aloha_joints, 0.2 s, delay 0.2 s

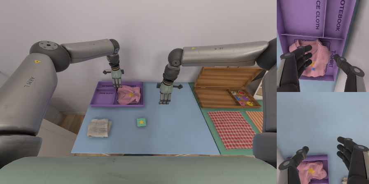R joints 106 34 -115 107 -70 8 -18, 508 -170 909, 0 1 -100, -100 1 0, 79, tips 0 -49 145, 23 48 147, 0 48 147, -23 48 146. L joints 98 14 -117 59 -72 19 -44, 663 158 890, 0 0 -100, 100 -1 0, 59, tips 0 39 145, 23 -38 147, 0 -38 146, -23 -38 146. Torso joints 724. Base. Head 0 52. Camera 132 -1 1444, 62 0 -79, 0 -100 0
[1.704, 0.246, -2.036, 1.027, -1.257, 0.328, -0.772, 0.47, 0.000, 0.039, 0.145, 0.023, -0.038, 0.147, 0.000, -0.038, 0.146, -0.023, -0.038, 0.146, 1.850, 0.589, -2.014, 1.865, -1.225, 0.136, -0.311, 0.63, 0.000, -0.049, 0.145, 0.023, 0.048, 0.147, 0.000, 0.048, 0.147, -0.023, 0.048, 0.146, 0.724, 0.000, 0.000, 0.000, -0.001, 0.901]

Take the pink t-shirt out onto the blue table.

[1.690, 0.275, -2.024, 1.085, -1.220, 0.266, -0.738, 0.48, 0.000, 0.039, 0.145, 0.023, -0.038, 0.147, 0.000, -0.037, 0.146, -0.023, -0.038, 0.146, 1.849, 0.588, -2.014, 1.865, -1.225, 0.136, -0.311, 0.63, 0.000, -0.050, 0.145, 0.023, 0.048, 0.147, 0.000, 0.048, 0.147, -0.023, 0.048, 0.146, 0.724, 0.000, 0.000, 0.000, -0.002, 0.901]
